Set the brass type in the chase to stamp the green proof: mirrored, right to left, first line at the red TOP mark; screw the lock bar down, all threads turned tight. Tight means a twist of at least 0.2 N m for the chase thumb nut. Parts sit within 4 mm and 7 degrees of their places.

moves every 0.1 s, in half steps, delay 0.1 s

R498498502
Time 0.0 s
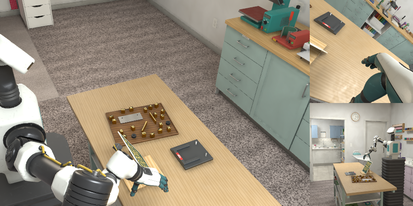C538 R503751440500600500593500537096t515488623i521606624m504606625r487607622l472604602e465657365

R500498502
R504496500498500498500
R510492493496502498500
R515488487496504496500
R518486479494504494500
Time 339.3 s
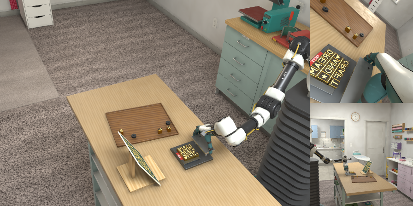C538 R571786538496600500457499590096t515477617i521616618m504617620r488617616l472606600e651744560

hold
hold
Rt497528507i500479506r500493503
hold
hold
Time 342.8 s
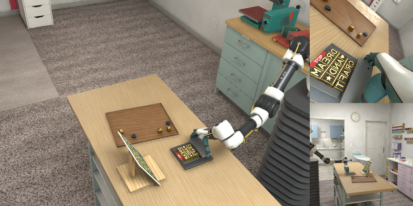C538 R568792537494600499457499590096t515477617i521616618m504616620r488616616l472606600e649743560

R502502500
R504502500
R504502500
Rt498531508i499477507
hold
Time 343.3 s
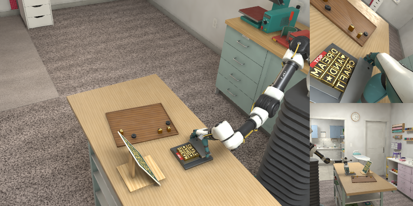C538 R568793538494600499457498590096t516477617i521616618m504616619r488616616l472606600e649743560

R504496498500500502500
hold
R504494498500500500500
hold
hold
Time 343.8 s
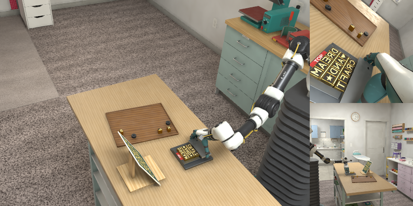C538 R568793538494600499457498590096t515476617i521616619m504616619r488616617l472606600e649743560

R504498498t498530507i500478506
R504502498
R504510498
R504514498
R504512500
R504508498t500525507i500483506m500492502r500494502
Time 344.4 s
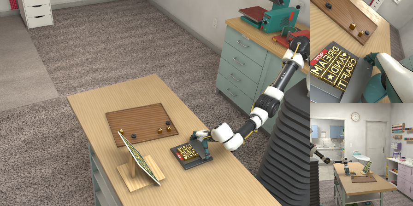C538 R568796538494600499457498590096t515477617i521616618m504616619r488616616l472606600e649743560

Rt499507503i500495502m500497501r500498501
Rt499499499i500501499m500501499r500501499l500501499
Rt501497498i500503497m500503497r500503498l500503498
Rt500495496i500504496m500505496r500504497l500506496
Rt500494496i500506495m500506495r500505496l500510492
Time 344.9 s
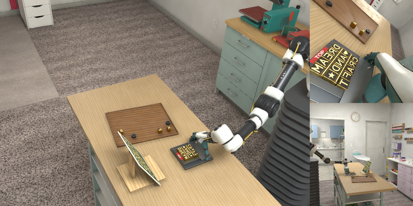C538 R568798537494600499457498590096t515475616i521618617m504619618r488618615l472607600e649743560

Rt499496497r500505496l499509492
Ri500502499m500502499l499507493
R502494502
R502482502m500499501
R502466502l500500501
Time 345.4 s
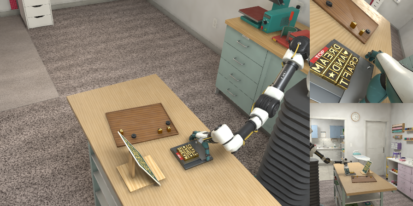C538 R568797537494600499457498590096t515470612i521623613m504624614r488624611l471619590e649743560

R504444502t500501500
R504428500l501500500
R504434500l500501500
R502450500
R502476500
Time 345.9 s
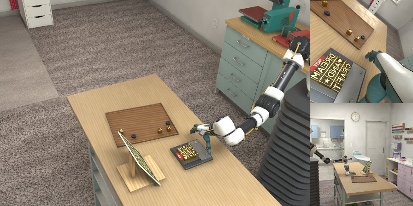C538 R568784537494600499457498590096t515470612i521623613m504624614r488624610l471619590e649743559

R502488500
hold
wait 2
Rt500500501i500499501m500499500
Rt500503503i498495504m500485503r499491504l500499500
Rt502508507i496489508m500445496r499459506l501480512
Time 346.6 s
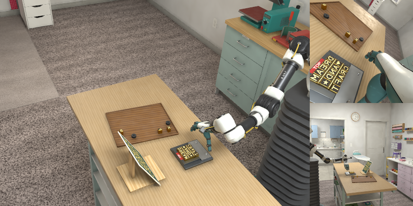C538 R568781537494600499457498590096t515471613i521623614m504623614r488624610l471619591e649742559

Rt501513508i495485509m501429475r501424482l505443511
Rt501514507i496487507m502440461r503428459l507425484
Rr503458452l506442457
Rt499505502
Rm501498493l501497478
